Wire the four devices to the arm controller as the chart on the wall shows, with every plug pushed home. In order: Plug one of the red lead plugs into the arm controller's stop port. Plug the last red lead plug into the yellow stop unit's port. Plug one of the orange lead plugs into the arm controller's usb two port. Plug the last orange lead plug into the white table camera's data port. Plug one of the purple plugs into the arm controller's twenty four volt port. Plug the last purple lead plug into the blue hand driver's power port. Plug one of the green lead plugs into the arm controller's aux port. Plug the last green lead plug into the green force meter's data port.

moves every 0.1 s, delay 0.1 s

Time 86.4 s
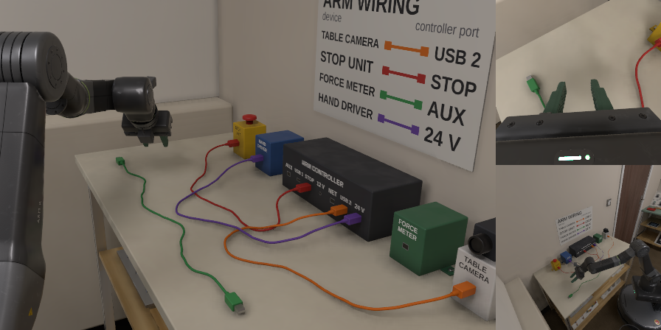C520 R438603565500570571600499502040e418532438

R460508507499484501500
R462509507500485501500
R466510506500486500500
R474509504500490500500
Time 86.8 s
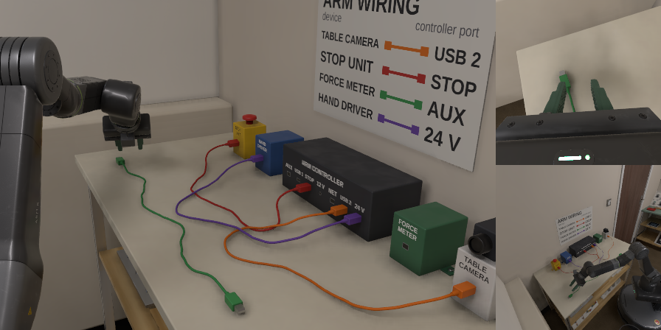C520 R421607569483570569597499525040e416535442

R482506502500493500500
hold
R499499499
R501499499500500501500
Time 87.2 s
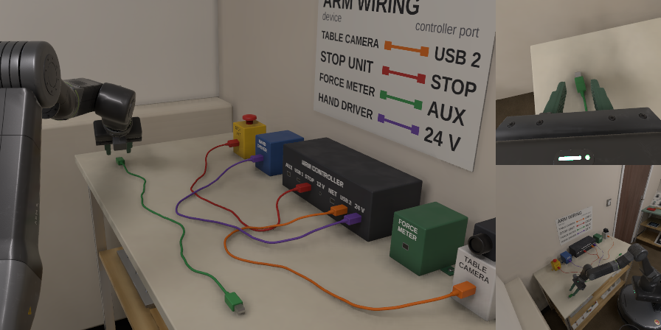C520 R416609570479571568595499531040e415536443

hold
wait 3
R501498499
hold
R501499499
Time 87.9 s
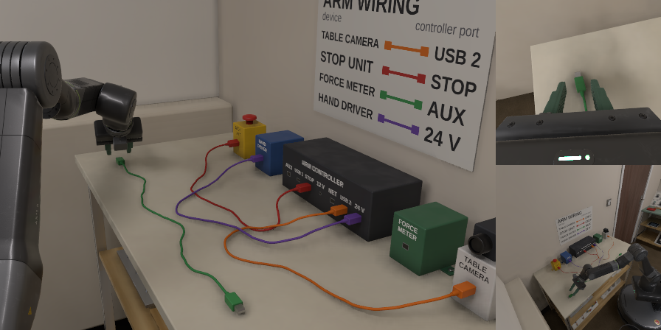C520 R416609570478571567595500531040e415536443

hold
hold
R500502500500498500500
R499506502500495500500
R499508504500494500500
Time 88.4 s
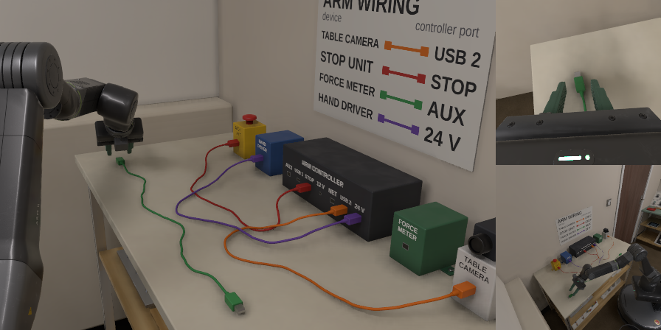C520 R416611570476571567594500534040e416537445

R499509504501493500500
R499509503501493500500
R500508503500494500500
R499508503500494500500
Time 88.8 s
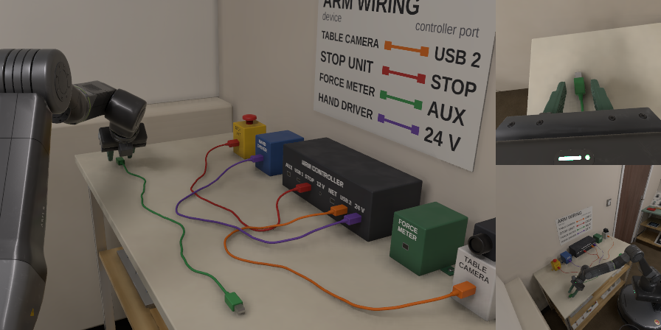C520 R415615572470570564590499543040e417540449

R499507502500495501500
R500503501500497501500
R500501500500499500500
R500499499
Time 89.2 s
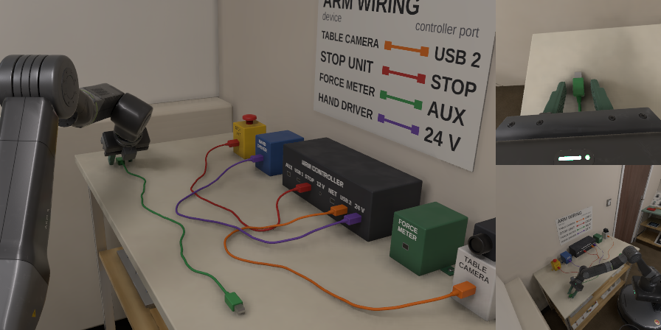C520 R415617574466570563588500548040e418542451

hold
R501499499500500500460
hold
hold
R500498499
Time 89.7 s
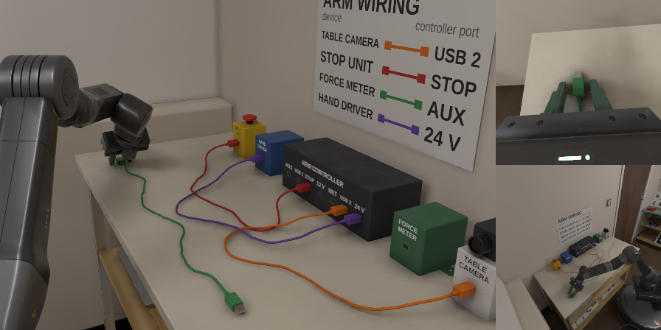C520 R415617573466570562588500548018e418542451

hold
hold
R501498498
R507493495500504500500
R513486492500508500500
